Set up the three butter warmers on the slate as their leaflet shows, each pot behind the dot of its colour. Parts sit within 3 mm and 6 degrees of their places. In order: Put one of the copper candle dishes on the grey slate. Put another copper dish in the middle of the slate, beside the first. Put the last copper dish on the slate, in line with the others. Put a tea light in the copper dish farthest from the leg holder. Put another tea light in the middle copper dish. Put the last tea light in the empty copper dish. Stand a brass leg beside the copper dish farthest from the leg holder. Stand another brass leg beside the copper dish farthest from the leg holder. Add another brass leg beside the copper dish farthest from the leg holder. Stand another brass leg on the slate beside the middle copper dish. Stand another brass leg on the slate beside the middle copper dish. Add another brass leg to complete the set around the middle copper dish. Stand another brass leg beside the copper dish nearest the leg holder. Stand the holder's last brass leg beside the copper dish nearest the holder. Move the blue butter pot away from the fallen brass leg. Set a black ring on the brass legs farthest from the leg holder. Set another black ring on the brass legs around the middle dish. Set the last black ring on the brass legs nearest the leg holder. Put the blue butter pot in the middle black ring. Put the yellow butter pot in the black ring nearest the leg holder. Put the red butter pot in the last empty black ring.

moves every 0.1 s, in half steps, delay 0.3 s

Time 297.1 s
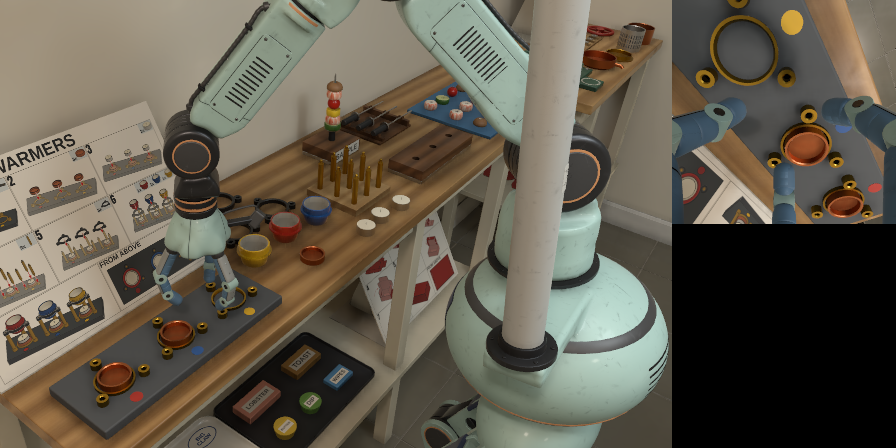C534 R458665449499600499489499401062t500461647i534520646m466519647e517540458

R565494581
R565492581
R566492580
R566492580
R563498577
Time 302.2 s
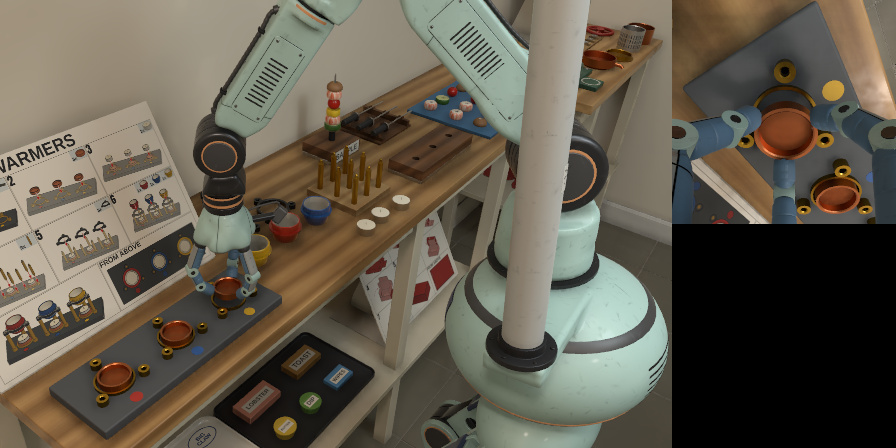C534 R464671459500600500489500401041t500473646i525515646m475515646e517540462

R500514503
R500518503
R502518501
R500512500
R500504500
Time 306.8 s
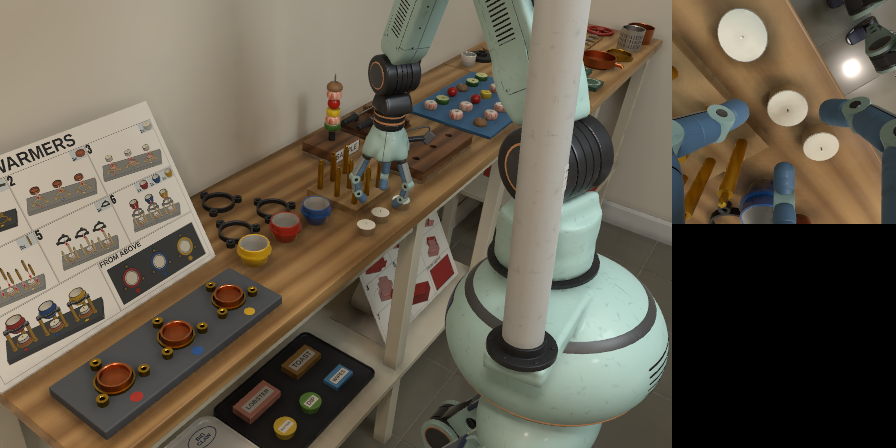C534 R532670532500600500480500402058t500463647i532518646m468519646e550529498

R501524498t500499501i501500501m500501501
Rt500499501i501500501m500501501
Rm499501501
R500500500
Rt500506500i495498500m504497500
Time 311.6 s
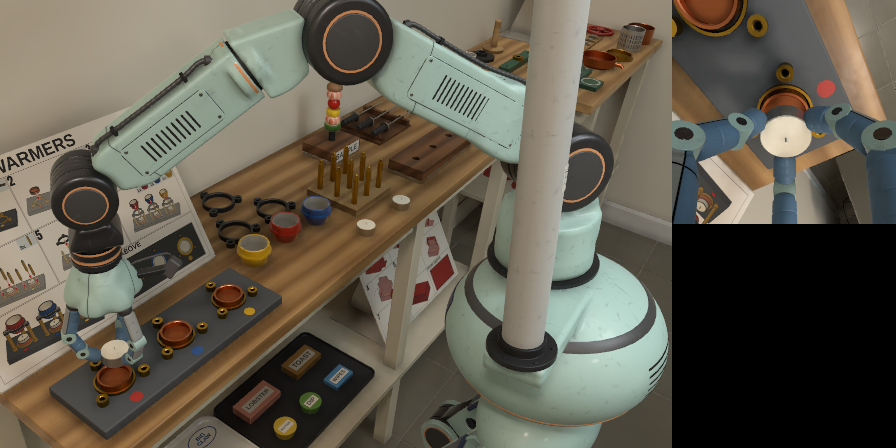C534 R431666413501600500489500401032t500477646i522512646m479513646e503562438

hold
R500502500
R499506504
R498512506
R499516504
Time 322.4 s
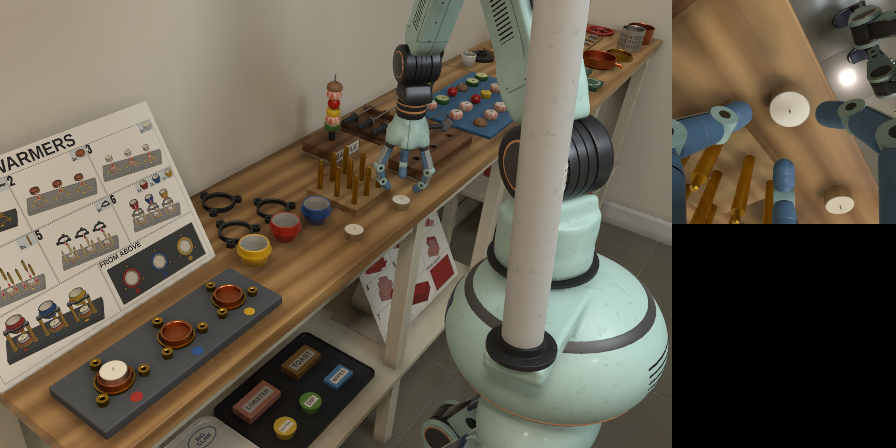C534 R544669546500600500489500401053t500465646i530517646m470517646e556531505

R503548493
R501542498
R501524498
R500508500
hold
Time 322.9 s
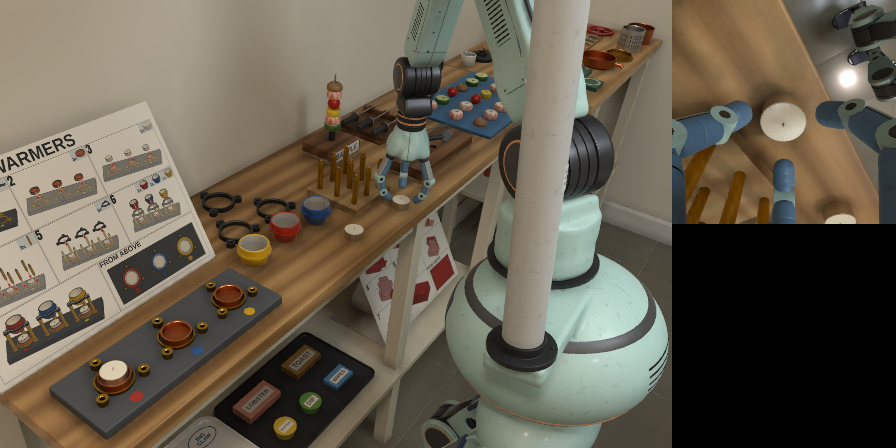C534 R545676545500600500489500401053t500465646i530517646m470517646e554535509

hold
Rt500505500i496497500m504498500
hold
Rt500505500i496497500m504498500
Rt500505500i496498500m504498500
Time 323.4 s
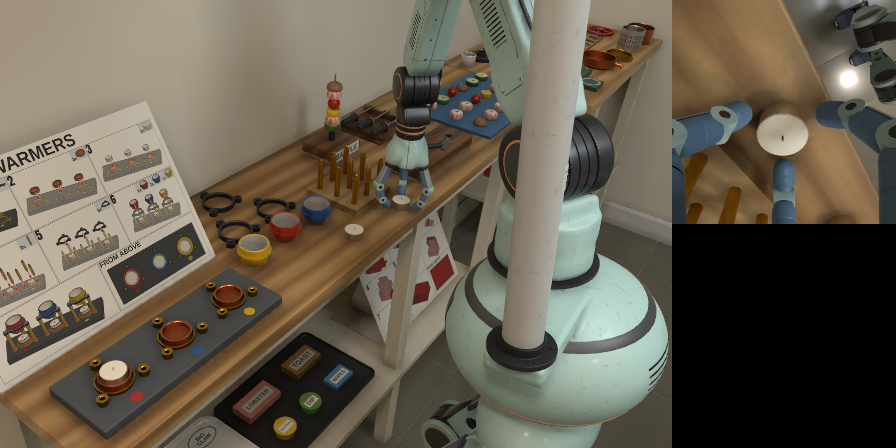C534 R545679545500600500489500401052t500465646i530517646m470517646e553537512

Rt500505500i496498500m504498500
Rt500505500i496498500m504498500
Rt500505500i496498500m504498500
Rt500501500i499500500m500499500
Rt500504499i494497498m505497498
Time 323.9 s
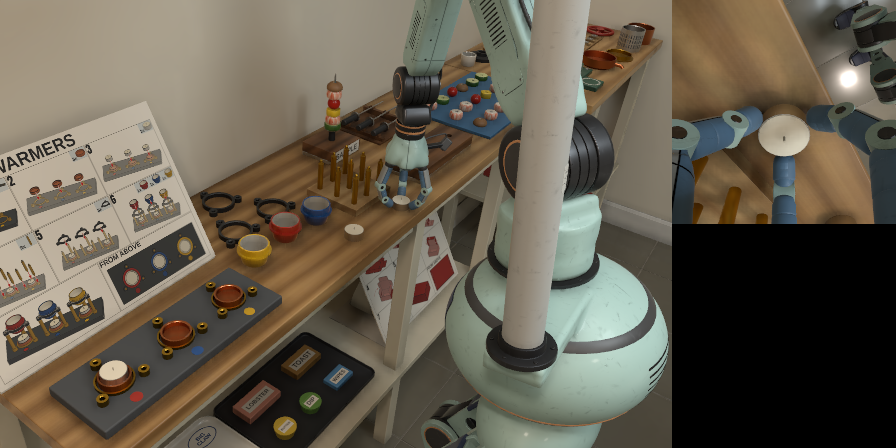C534 R545679545500600500489500401037t500474646i523513647m477514646e553537512

Rt500508496i489494495m510494495
R500496500t500511495i486491493m514492493
R497472497i487492494
R490448490
R472438467m513493495
R453444444
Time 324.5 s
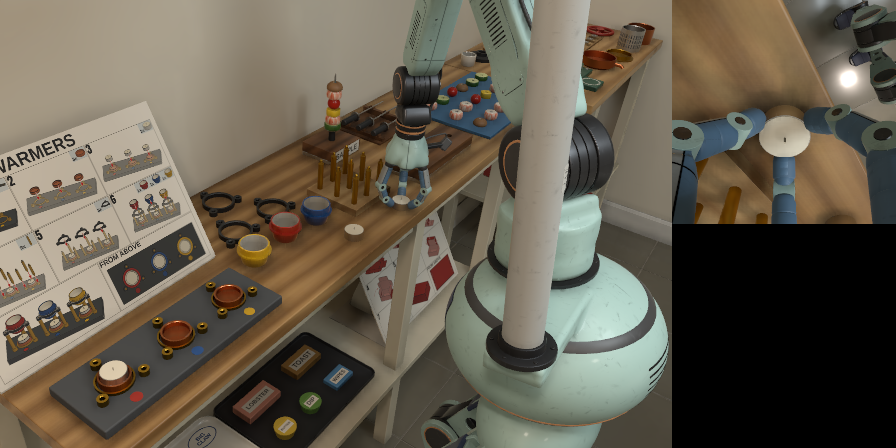C534 R545679545500600500489500401033t500477646i521512646m478513646e553537511

R436464427
R429484419
R427494415
R426496417
R426498417
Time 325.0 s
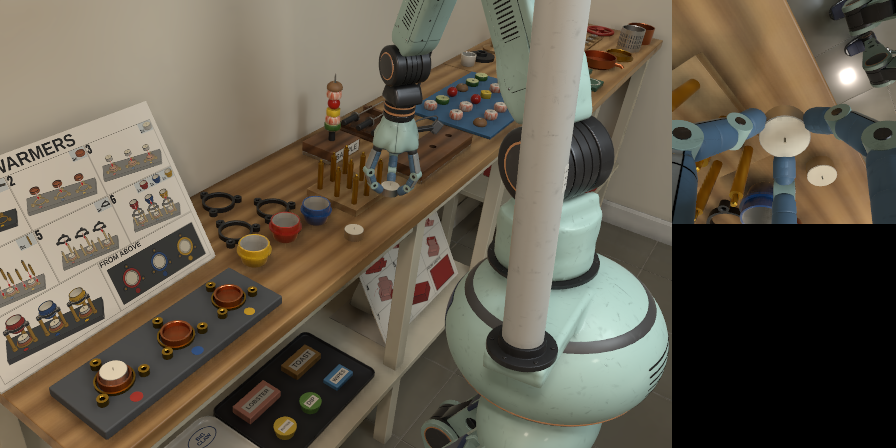C534 R535665534500600501489501401032t500477646i521512646m478513646e553527496

R427498415
R426496414
R424496415
R424498415
R426498417
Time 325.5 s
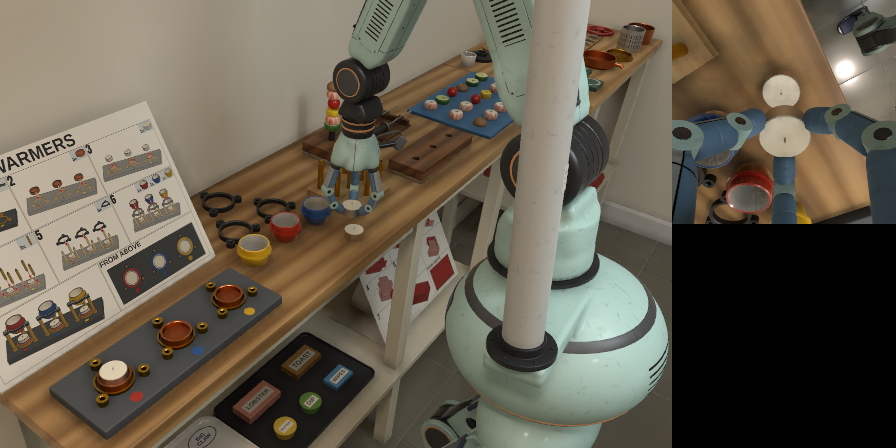C534 R515664511501600501489501401032t500477646i521512646m478513646e546525485

R426498414
R424496413
R424496415499502502500
R424498415
R426498414
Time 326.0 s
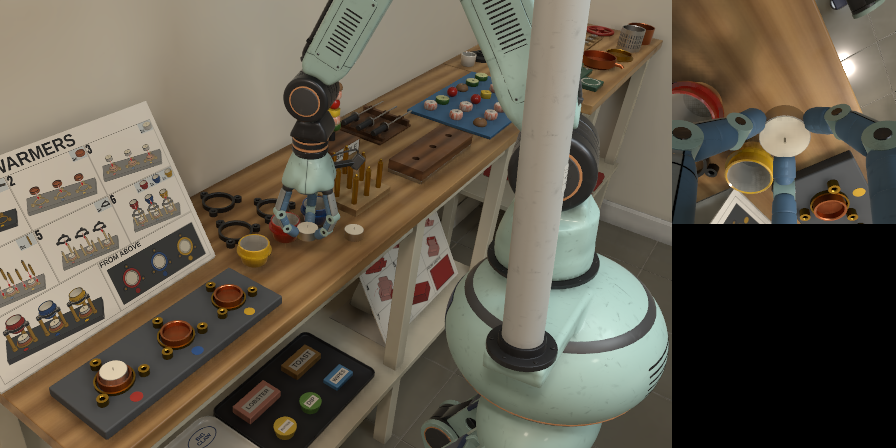C534 R494663489500600501489501401032t500477646i521512646m478513646e538527475

R426498414
R424496415
R424496415
R427498415
R429500416
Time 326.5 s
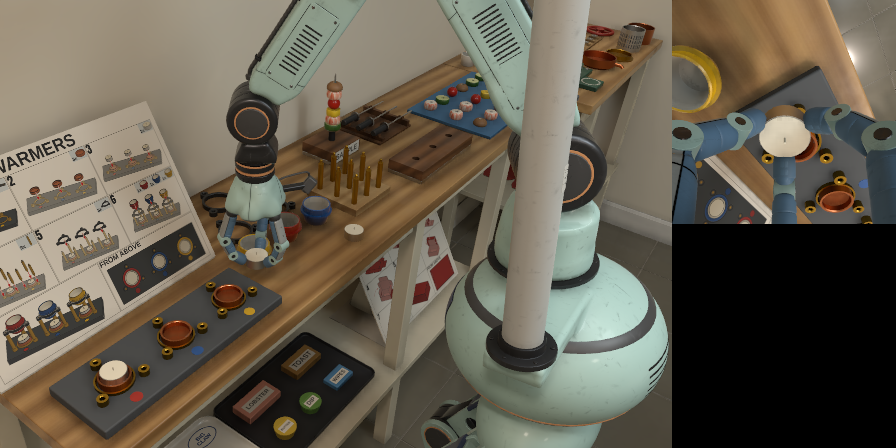C534 R473662466500600501488501401032t500477646i521512646m478513646e527532465

R429504419
R436514427
R457534452
R479548478
R494534495
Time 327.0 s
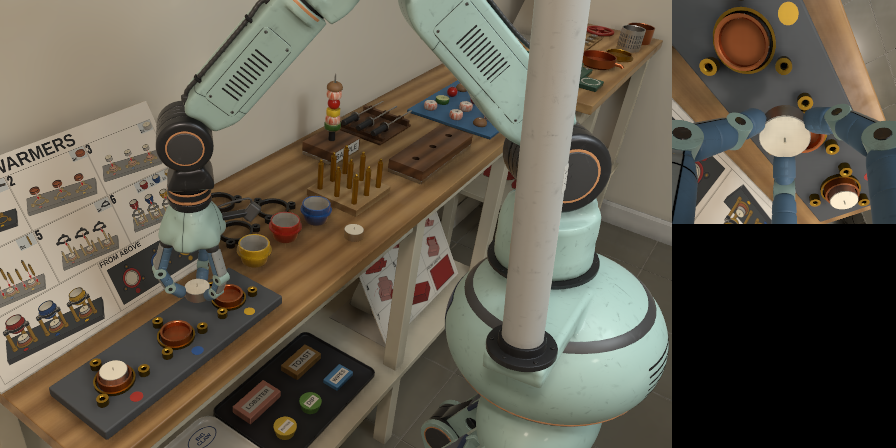C534 R453661443500600501488501401032t500477646i521512646m478513646e516541454

hold
hold
hold
R501504498
R503508497
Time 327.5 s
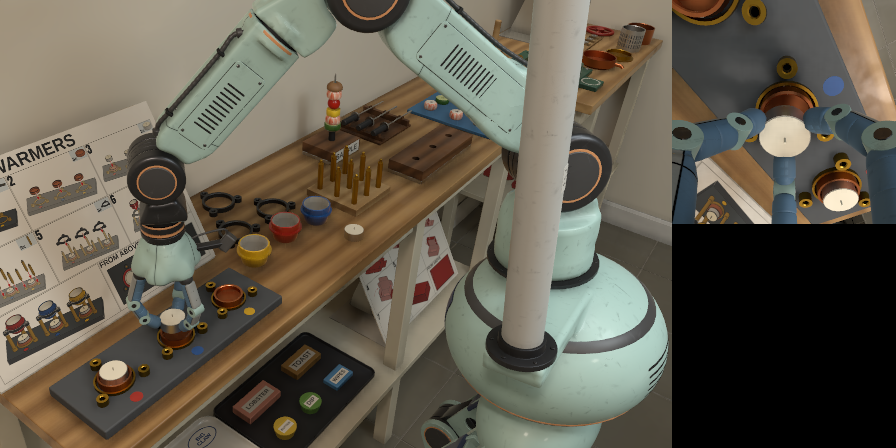C534 R447669437500600500488500401032t500477646i521512646m478513646e510549451

R504512498
R503514500
R502514501
R500514500
R500508500
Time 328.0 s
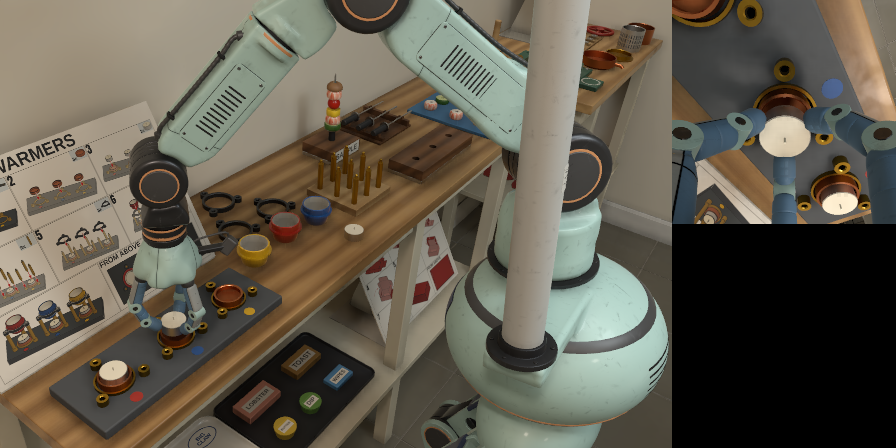C534 R447671436500600500488500401032t500477646i521512646m478513646e509549450

hold
hold
Rt500505498i494497497m507496497
Rt500499500i500499500m501500500
Rt500498500i502501500m498501500
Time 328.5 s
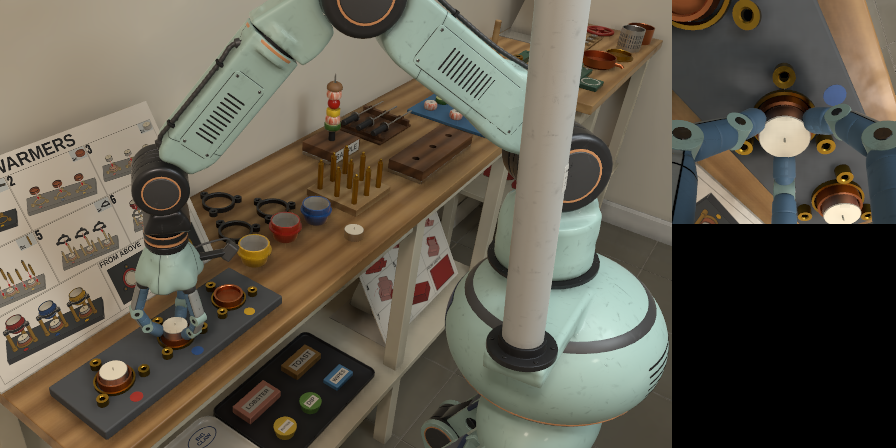C534 R447673436500600500488500401032t500477646i521512646m478513646e508550450

R500502500t500496500i503502500m497502500
Rt500491500i508505501m493504500
Ri510506501m493504500
Ri506503501m496503500
Ri502501500
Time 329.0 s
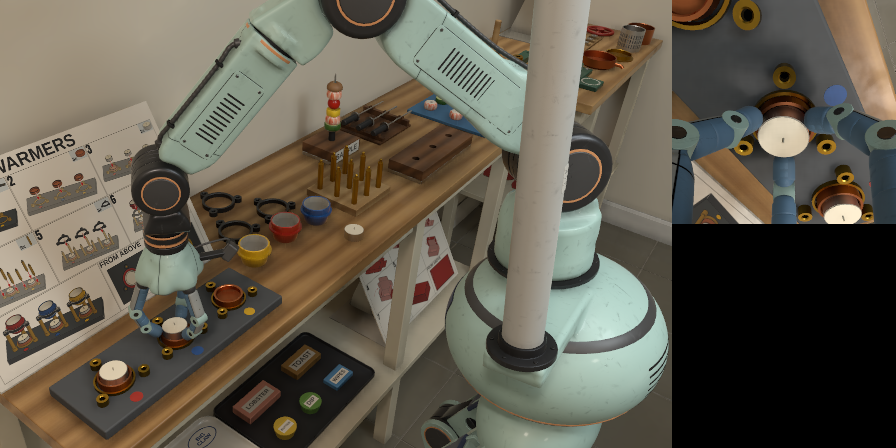C534 R447673436500600500488500401039t500473646i523513645m476514646e508550450

R500490500
R502470501
R515456517
R537454543
R555466565
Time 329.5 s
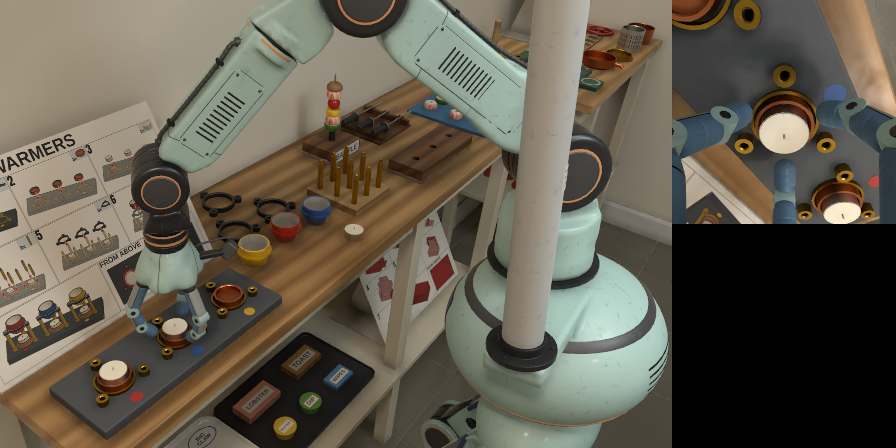C534 R447672436500600500488500401053t500466646i530517646m470518646e508550450

R565484579
R570494582
R571496584
R571496584
R570496585
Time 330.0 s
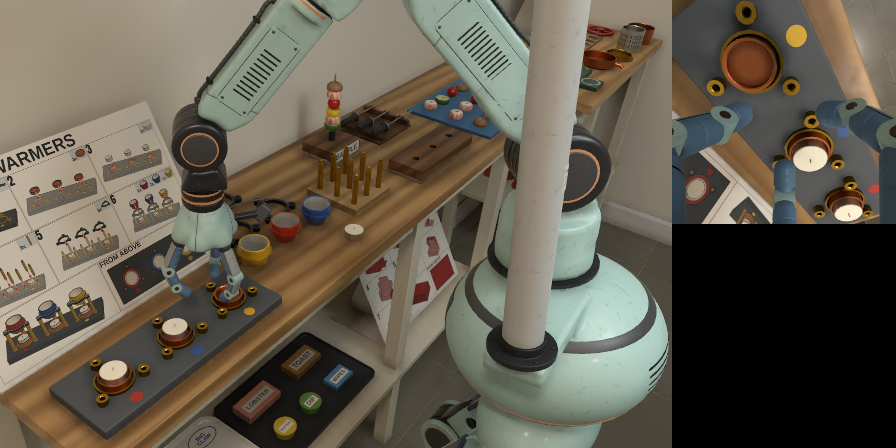C534 R460663451499600500488500401053t500466646i530517646m470518646e518539458

R570496585
R571498584501498498500
R571498584
R571496584
R570496582
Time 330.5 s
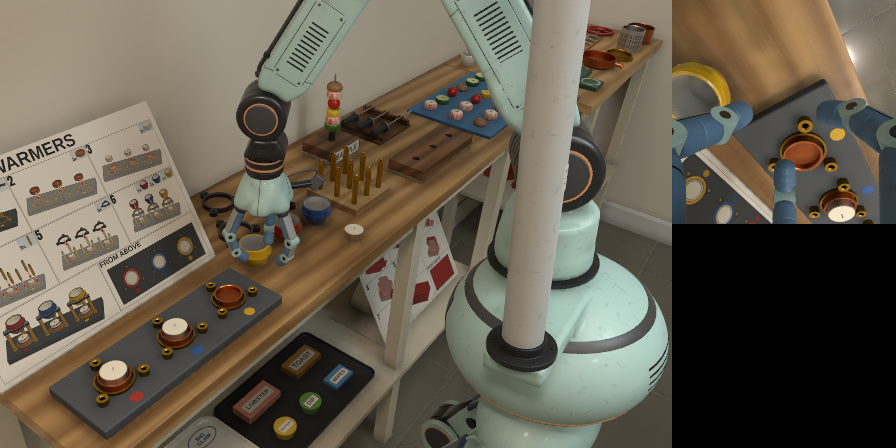C534 R480662474499600500488500401053t500466646i530517646m470518646e530530468

R571496584
R571498584
R568498584
R567502583
R566510580
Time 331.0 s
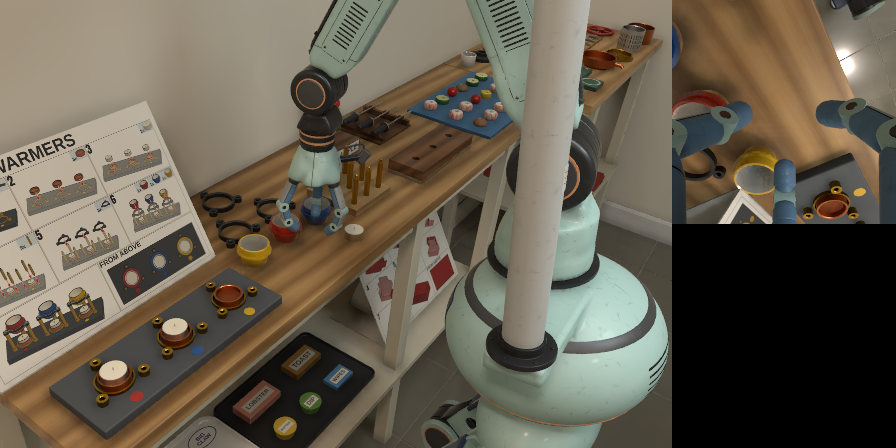C534 R500662496499600500489500401053t500466646i530517646m470518646e541525477

R552526563
R529544534
R510542513
hold
hold
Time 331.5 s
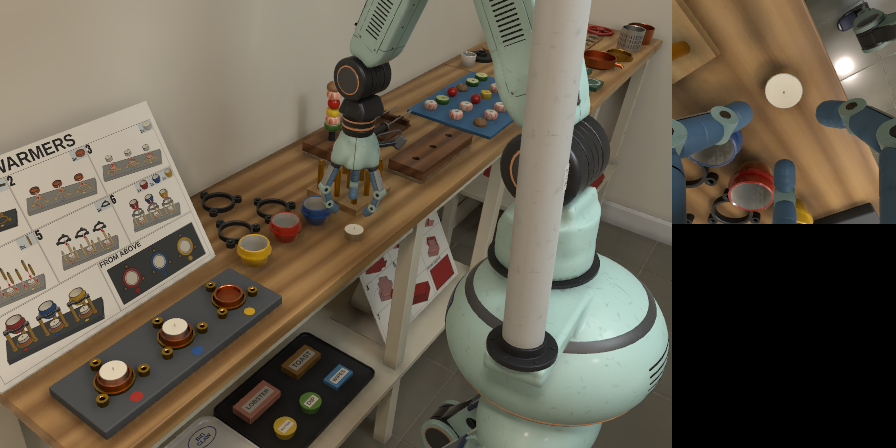C534 R517665515500600500489500401053t500466646i530517646m470518646e547525486

R501500498500500500500
hold
hold
R504518498
R508538496
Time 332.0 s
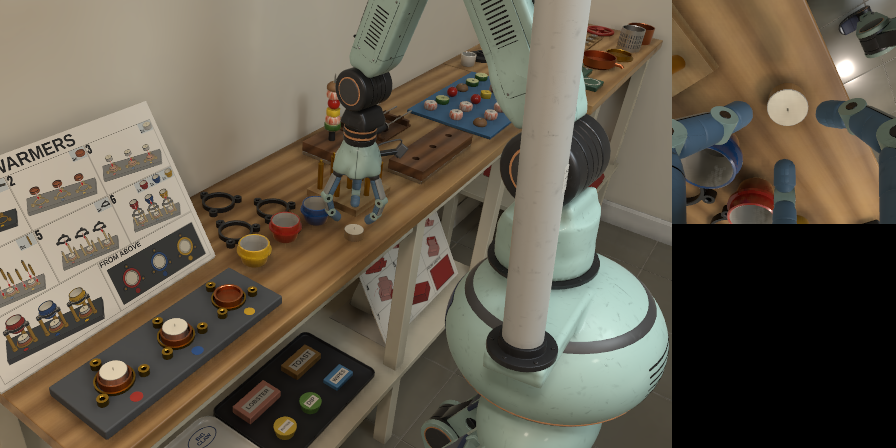C534 R518669516500600500489500401053t500466646i530517646m470518646e544528490

R507546498
R501540498
R500524500
R500508500
hold
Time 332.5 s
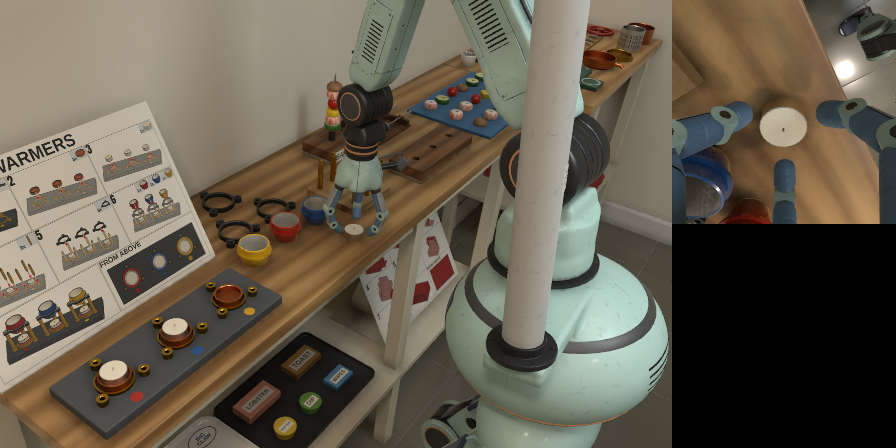C534 R519677515500600500489500401053t500466646i530517646m470518646e540532494

hold
Rt500504500i496498500m503497500
hold
Rt500504500i496498500m504497500
Rt500504500i496498500m504498500
Rt500504500i496498500m504498500
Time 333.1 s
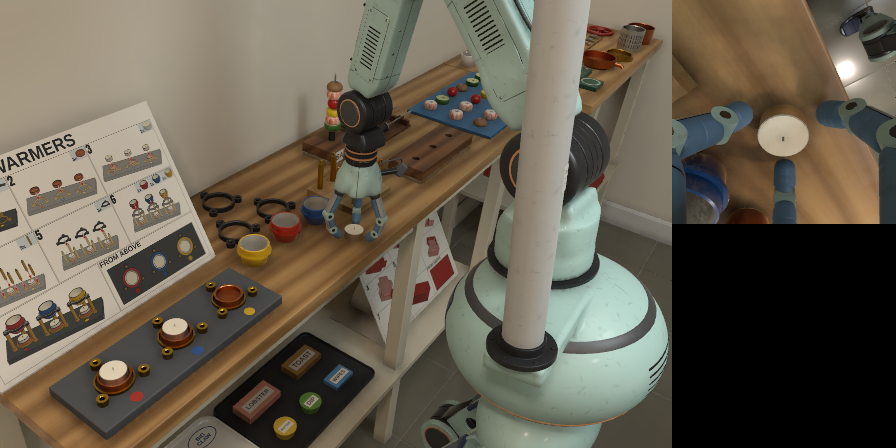C534 R519679515500600500489500401051t500467646i529517646m471517646e538534496

Rt500504500i496498500m504498500
Rt500504500i496498500m504498500
Rt500504500i496498500m504498500
Rt500499500i500499500m501500500
Rt500504499i495497498m506497498
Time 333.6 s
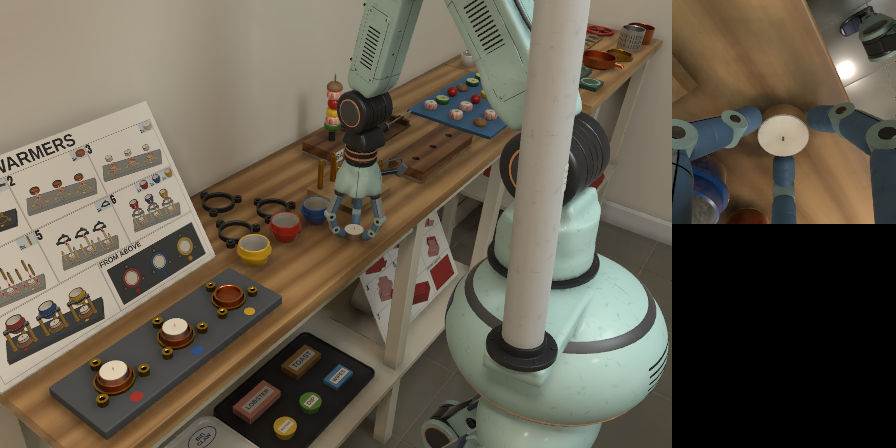C534 R519679515500600500489500401037t500473646i523514646m477513646e538534496

Rt500508497i490494495m511493495
Rt500511496i486492494m513492494
R498488499i487493494
R497462497
R485444483
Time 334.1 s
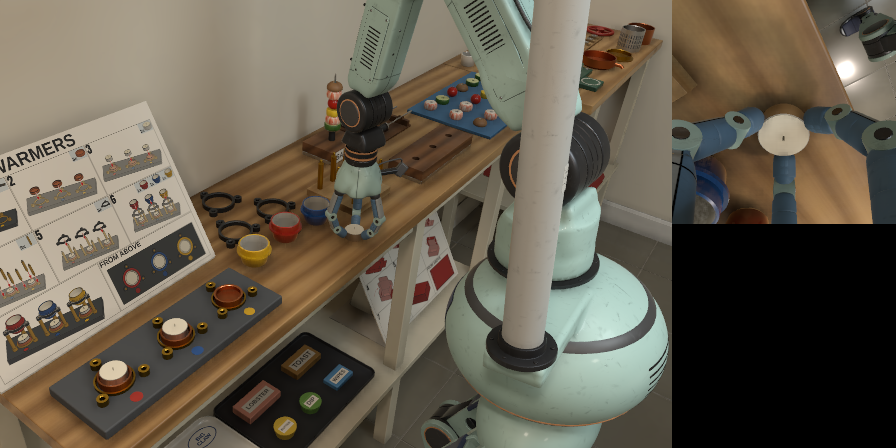C534 R519679515500600500489500401033t500475646i521512646m479512646e538534496

R466438462t500510496i488493495
R446448443
R433470430
R430488425
R428494424
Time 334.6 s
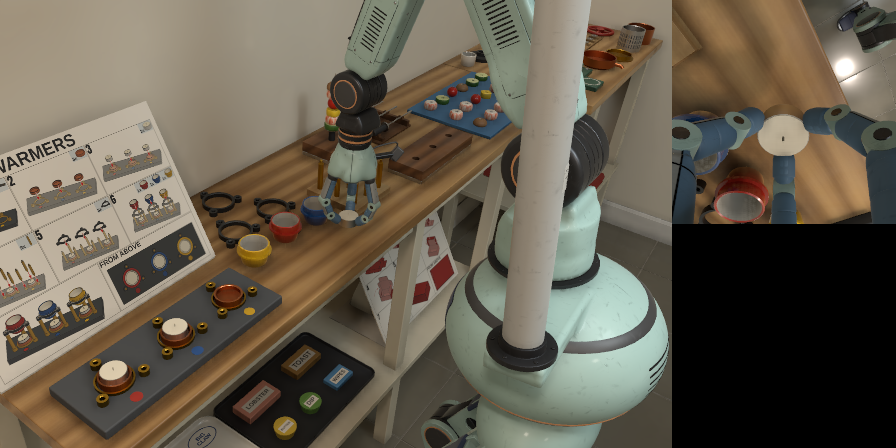C534 R513667510500600500489500401033t500475646i521512646m479512646e543528487

R427494422
R427494422
R428496424
R428496421
R428494421
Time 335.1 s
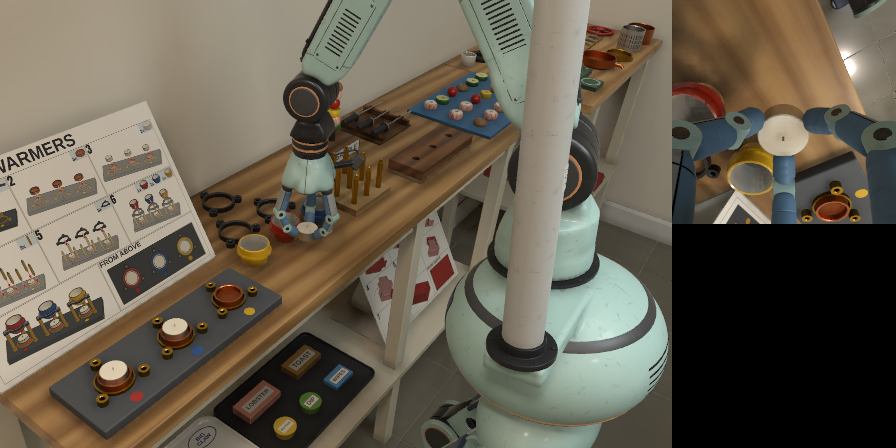C534 R494663490500600501489501401033t500476646i521512646m479512646e538527477

R428494424
R431500426
R434510429
R449526446
R471542469
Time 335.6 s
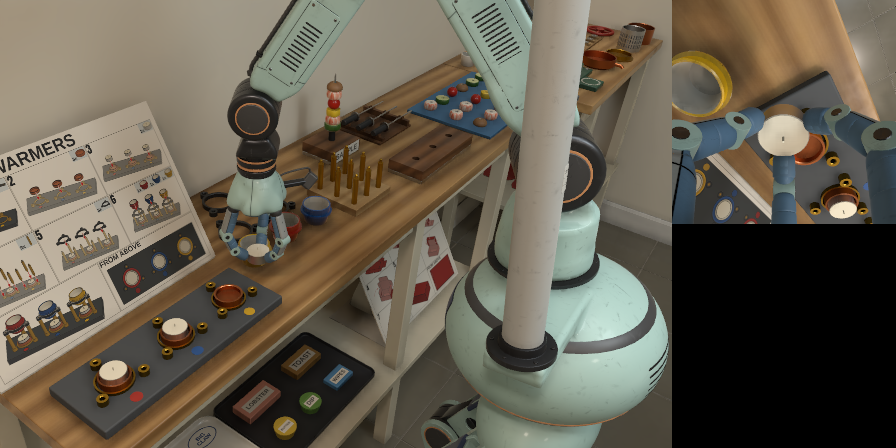C534 R474662469500600500489501401033t500476646i521512646m479512646e529531468

R490538490
R498520499
R500504500500500500500
hold
hold
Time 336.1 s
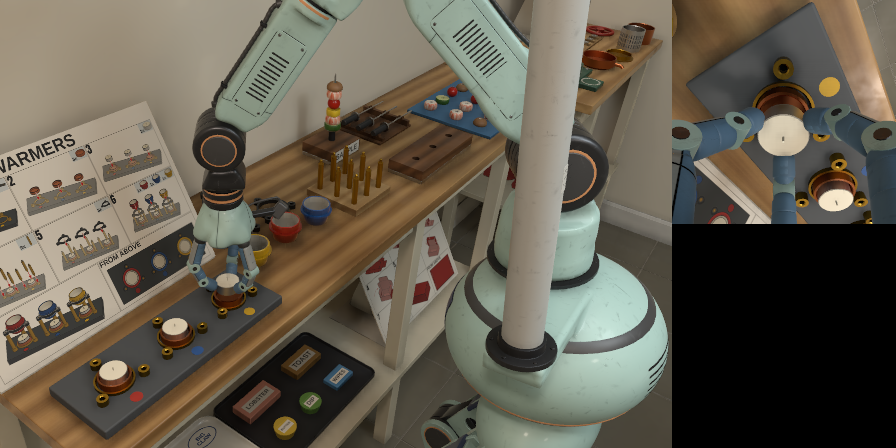C534 R464669459500600500489500401033t500476646i521512646m479512646e518539462

R502506501
R502514501
R502518501
R500518500
R500512500
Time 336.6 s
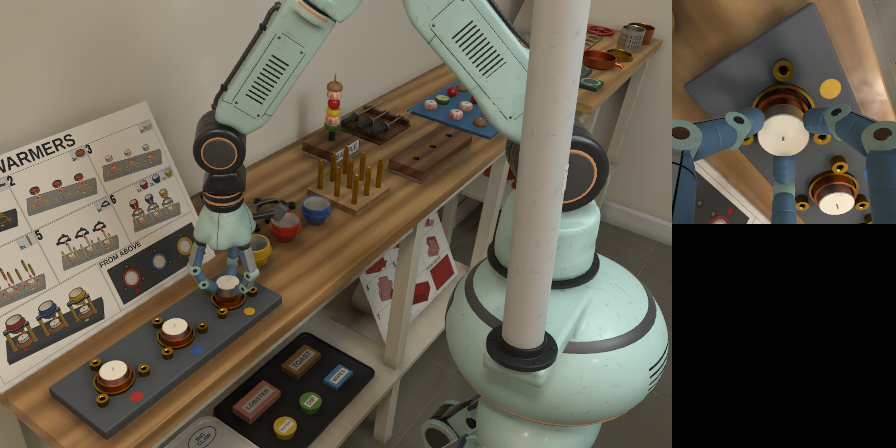C534 R465670459500600500489500401033t500476646i521512646m479512646e518539462

hold
hold
Rt500505498i494496498m506496498
Rt500499500i499500500m501500500
Rt500498500i502501500m498501500
Rt500496500i503502500m496502500
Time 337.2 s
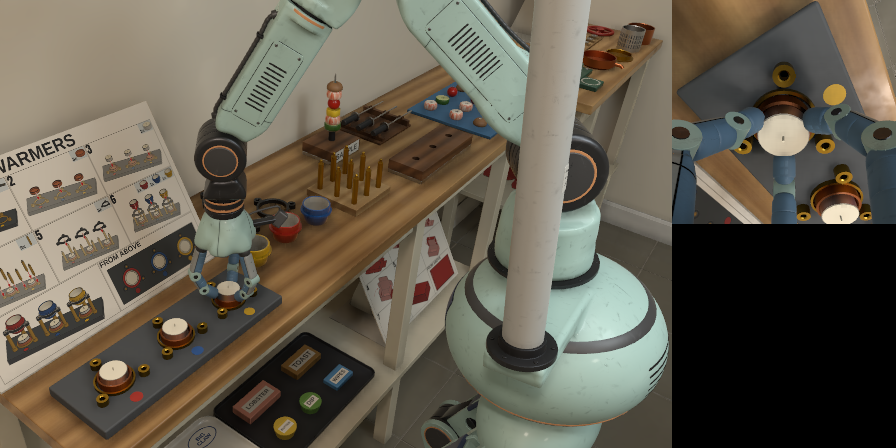C534 R464673459500600500489500401032t500475646i521512646m479512646e516541463

Rt500495500i505503500m494504501
Rt500495500i505503500m492504501
Rt500497500m492504502
Rm497502501
R500490500
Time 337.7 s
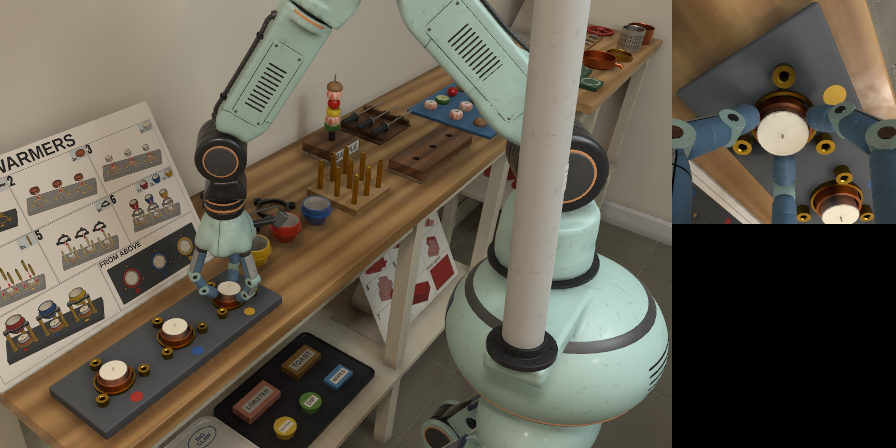C534 R465673459500600500489500401040t500470646i525514646m478513645e516541463

R502472501m501500500
R510456516
R525448539
R539456560
R549472576
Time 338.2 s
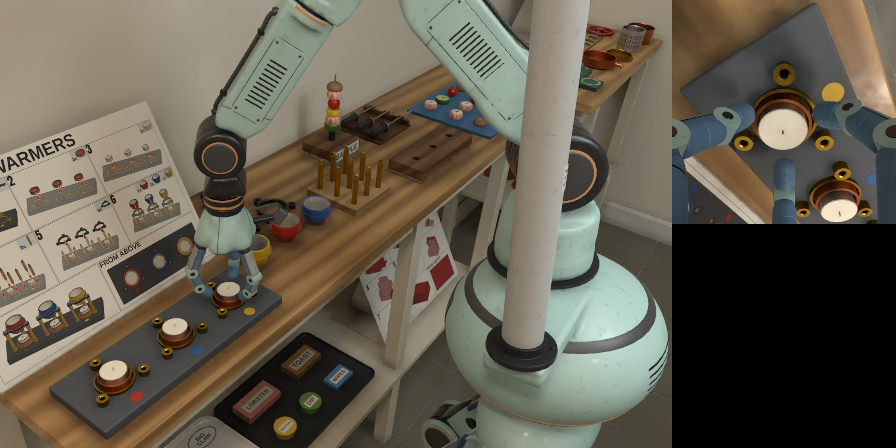C534 R465671459500600500489500401049t500467646i528516646m471517647e518540463

R556482584500500500500
R556484587
R556484584
R557484585
R557484585
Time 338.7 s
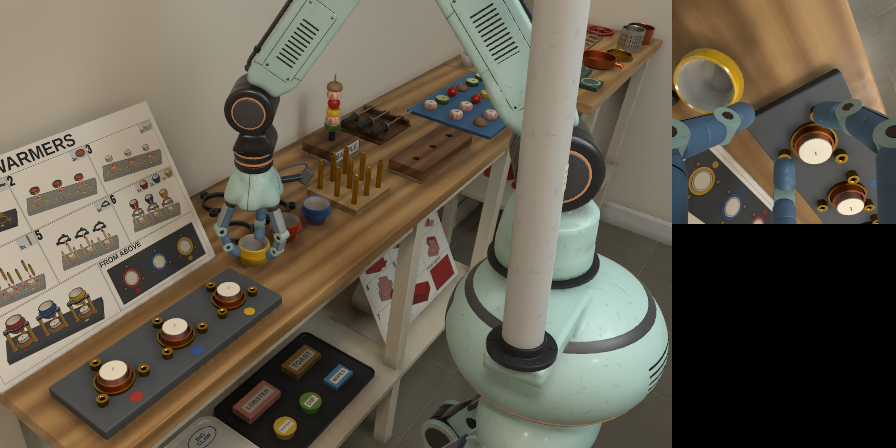C534 R476661476500600500489500401049t500467646i528516646m472517647e530531470

R556484587
R554486585
R556486584
R557484585
R556484584
